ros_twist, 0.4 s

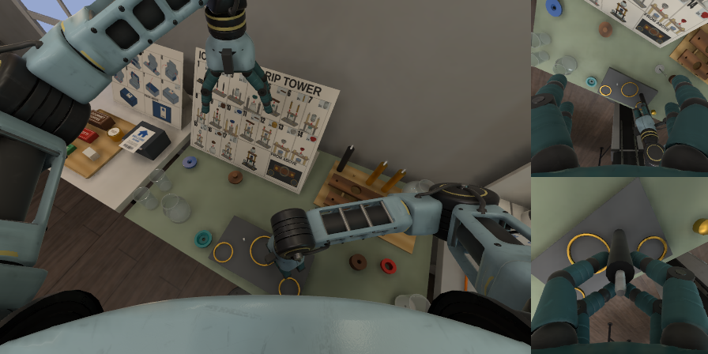R 232 -47 874, -1 0 -100, -86 -50 1, 18, tips 19 -17 131, 19 18 131, -19 5 127, -19 -5 127. L 493 61 1162, 0 0 -100, 0 -100 0, 112, tips 19 66 131, 19 -66 131, -19 -66 131, -19 66 131. Base. Head 0 58. Camera 124 0 1454, 53 0 -85, 0 -100 0

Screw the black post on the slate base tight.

right_twist: {linear: {x: 0.040, y: -0.007, z: -0.001}, angular: {x: 0.00, y: 0.01, z: -2.22}}
right_gripper: {position: 0.003}
right_thumb: {thumb_x: 0.000, thumb_y: -0.003, thumb_z: 0.002}
right_index: {index_x: 0.003, index_y: 0.003, index_z: 0.001}
right_middle: {middle_x: 0.000, middle_y: 0.003, middle_z: 0.003}
right_ring: {ring_x: 0.000, ring_y: -0.005, ring_z: 0.003}
left_twist: {linear: {x: 0.000, y: 0.000, z: 0.000}, angular: {x: 0.00, y: 0.00, z: 0.00}}
left_gripper: {position: 0.112}
left_thumb: {thumb_x: 0.000, thumb_y: 0.000, thumb_z: 0.000}
left_index: {index_x: 0.000, index_y: 0.000, index_z: 0.000}
left_middle: {middle_x: 0.000, middle_y: 0.000, middle_z: 0.000}
left_ring: {ring_x: 0.000, ring_y: 0.000, ring_z: 0.000}
cmd_vel: {linear: {x: 0.000, y: 0.000}, angular: {z: 0.000}}
head: {pan: 0.00, tilt: 0.00}
